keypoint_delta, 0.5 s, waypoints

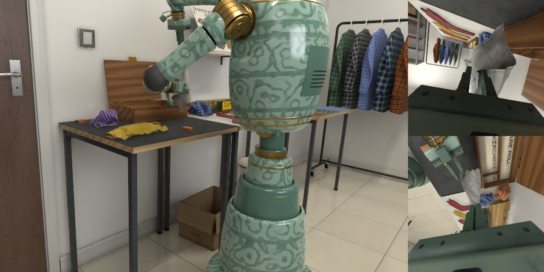R -116 -88 1613, 11 96 24, -78 -7 63, 2. L -93 134 1575, 48 24 85, -87 0 49, 22. Base. Camera 1094, 1 22 98, 100 -4 0

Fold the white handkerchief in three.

R500500500504500497497500503 L500500500507499496491499505 B500500500
